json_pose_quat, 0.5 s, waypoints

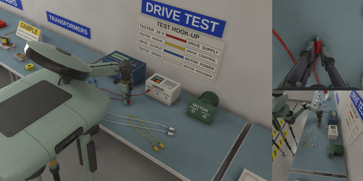R 642 59 21, 1 -5 -100, -98 -18 0, 12. Base. Camera -371 -671 1053, 67 44 -60, 58 -81 5
{"arm": {"position": [0.642, 0.059, 0.021], "rotation": [0.016, 0.767, -0.641, 0.020], "gripper": 0.012}, "base": [0.000, 0.000, 0.000]}

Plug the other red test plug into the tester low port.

{"arm": {"position": [0.662, 0.116, 0.092], "rotation": [0.014, 0.844, -0.535, 0.021], "gripper": 0.000}}
